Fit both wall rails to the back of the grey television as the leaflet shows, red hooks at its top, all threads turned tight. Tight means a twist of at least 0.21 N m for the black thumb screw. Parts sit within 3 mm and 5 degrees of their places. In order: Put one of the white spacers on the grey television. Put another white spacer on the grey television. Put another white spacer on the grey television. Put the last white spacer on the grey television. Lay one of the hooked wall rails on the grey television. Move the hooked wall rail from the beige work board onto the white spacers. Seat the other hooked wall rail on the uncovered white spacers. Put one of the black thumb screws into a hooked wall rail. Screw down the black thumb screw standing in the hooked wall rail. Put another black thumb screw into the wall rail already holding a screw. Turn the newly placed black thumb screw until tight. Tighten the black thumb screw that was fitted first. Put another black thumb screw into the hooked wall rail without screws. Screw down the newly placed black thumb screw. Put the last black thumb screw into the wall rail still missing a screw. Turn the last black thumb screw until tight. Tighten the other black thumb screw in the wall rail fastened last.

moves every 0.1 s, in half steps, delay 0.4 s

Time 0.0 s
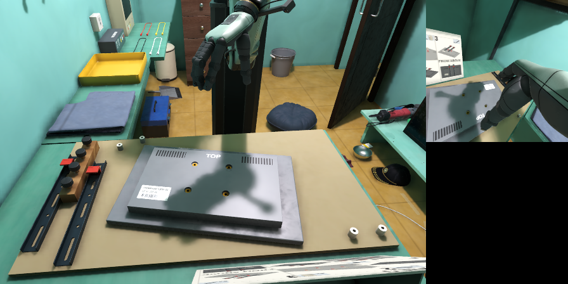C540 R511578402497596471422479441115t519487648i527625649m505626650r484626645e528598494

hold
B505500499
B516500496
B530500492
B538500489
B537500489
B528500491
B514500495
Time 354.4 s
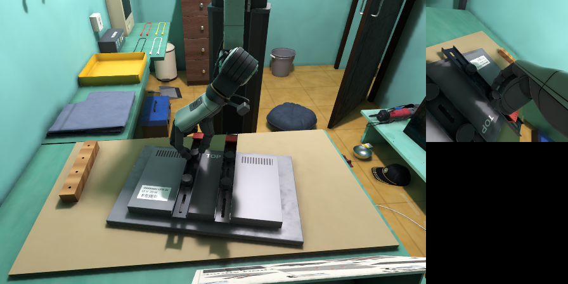C540 R488625390500600501402500482022t513535648i532576649m507578649r487551569e519599478

R500500500500456500500i500501501m500499500r500499503
R500500500497460500500t501504500i500497500m500495500
R499500501497464500500t501505500i500495500
R499500501500478500500t500505500i500494500m500495500
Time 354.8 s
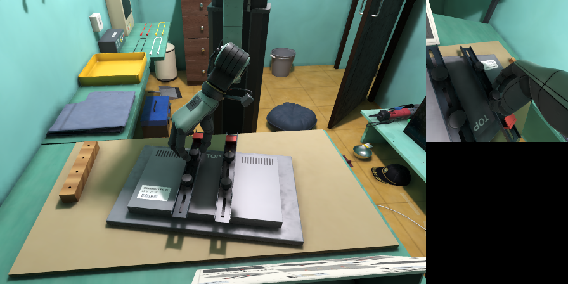C540 R488625390500600500412500453032t518530648i531581650m508581650r487549577e519601486

Rt500504500i500495500m500495500
R501500499500502500500t500499500i500494500m500495500
R501500499500506500500t500503499i500498499m500498499
R500500500500526500500t502518494i499493497m500493496r500500498
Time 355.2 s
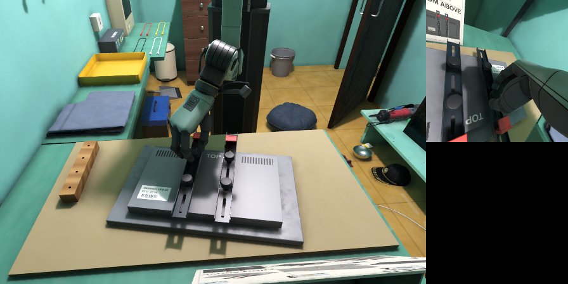C540 R488625390500600500429500430023t520535649i531578650m508577650r487548579e518602492

R501500501500552500500t503531489i498487495m499487494r500500496
R501500499500564500500t505536485i497484494m499484492
R501498499500568500500t507534486r500500496
R500498500500568500500m500483492r500500497
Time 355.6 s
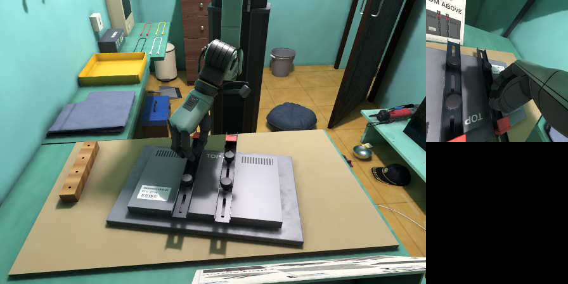C540 R488625390500600500427500432020t519535649i531574650m508574650r487548579e518602492

R499498501501566499500t513533487i497485495r500500497
R499498501503546500500t515533487m499481492r500501497
hold
Rt517534486i496487495m498481491r500501497
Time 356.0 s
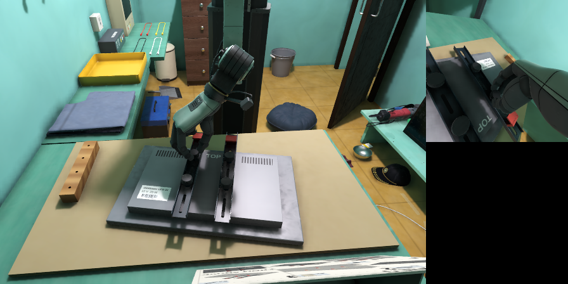C540 R488625389500600499403500474015t512539647i531572649m508575649r487548574e519600484

R500498503
Rt516529490i497489496m499483493r500501498
R500498503500498500500t507512497i499495498m500493497r500500501
R500498503500494500500t499500500i501500500m500500501
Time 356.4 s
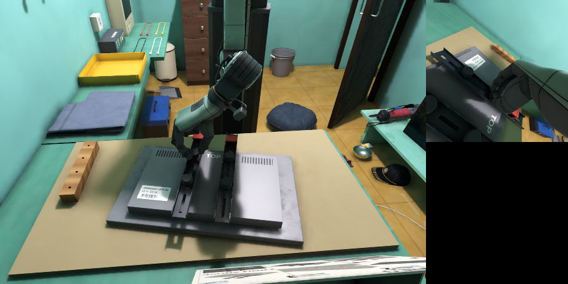C540 R488625389500600500400500500014t511539647i532570649m508575650r487549571e520598475

R500498503501490499500t500499500m500501500
R500500503500488497500i499500500
R500500500499484499500t500500499i499501499m500501499
R500500500500480500500t500498500i499502500m500502500
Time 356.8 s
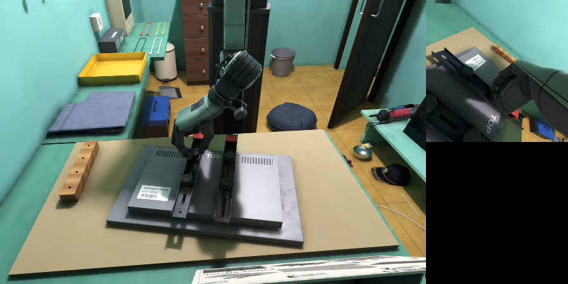C540 R488625389499600500400499498016t511539647i533571649m509576650r487550569e520598475

R501500501500474500500t502494500i499507500m500506500r500499502
R501500501500466500500t505494501i499508500r500499506
R499500501500460500500t506496501i499506500m500502500r500499507
R499500501500456500500t505499501r500500506
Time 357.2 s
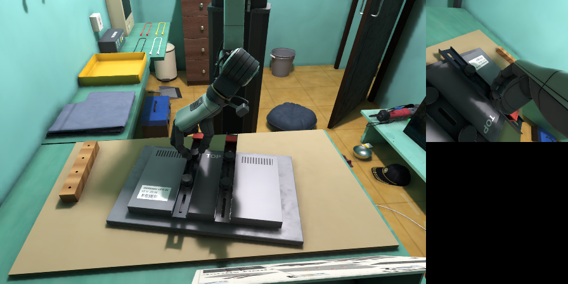C540 R488625389500600500401500487020t511536647i533573649m509578650r487550570e520598477

R500500500499454499500i499500501
R500500500499456499500t502501501i499501501m500499500r500500502
R499500501497460500500t502505500i500497500m500495500
R500500500499464501500t501506500i500494500m500495500r500500501
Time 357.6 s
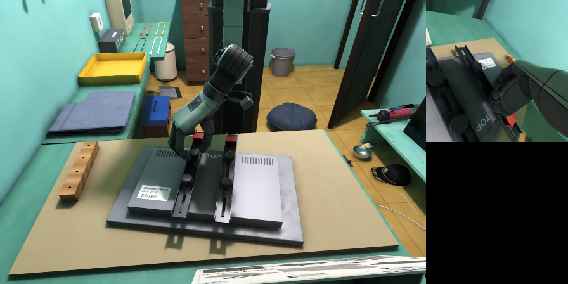C540 R488625390500600501408500461032t516531648i531581649m509582650r487548577e519600484

R500500500500478500500t501506500m500494500
Rt500504500i500495500m500494500
R500500500500502500500t500499500i500494500m500499500
R500500500500506500500i500494499
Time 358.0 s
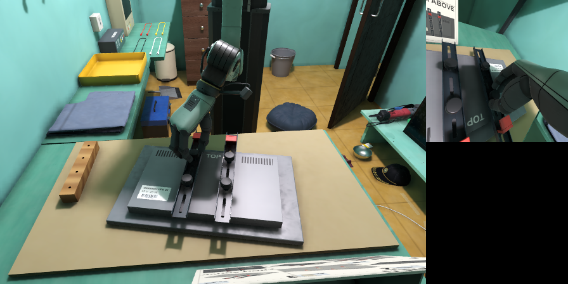C540 R488625390500600500425500433027t519533649i531580650m509579650r487548579e518602491

R500500500500526500500t501513497i499495498m499493497r500500499
R501500501500552500500t502525492i498491496m499487495r500500496
R503500500500564500500t503530489i497488495m499486494
R501500499500568500500t505526491i498489496r500500496
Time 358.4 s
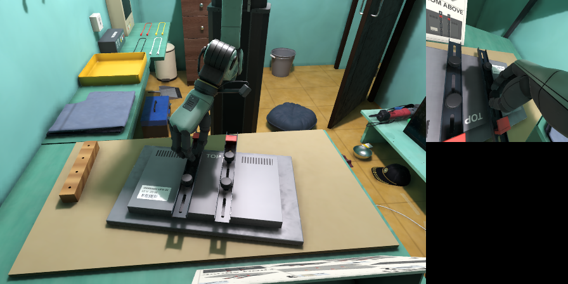C540 R488625390500600500429500430021t519535649i531574651m509576651r487549580e518602492

R500498500500568500500t508527491i498488496m499485494r500500497
R499498501501566499500t511530489i497488496m499482492r500500497
R499498501503546500500t514533487i497487495m499480491r500501497
Rt516534486i496485495m499480491r500501497
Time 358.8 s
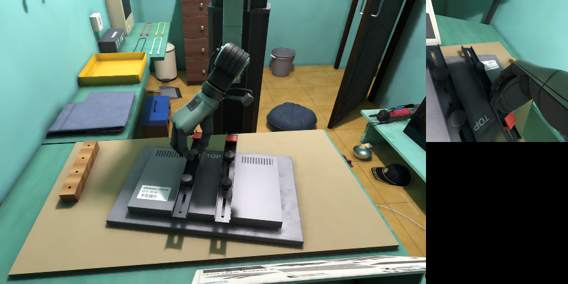C540 R488625389500600500408500462016t515539648i531572649m508576650r487549576e519601486

R500498503500504500500t518534486r500501497
Rr500501497
Rt516530489i497487495m498483492
R499498501501498499500t507513497i498495498m499492497r500500501
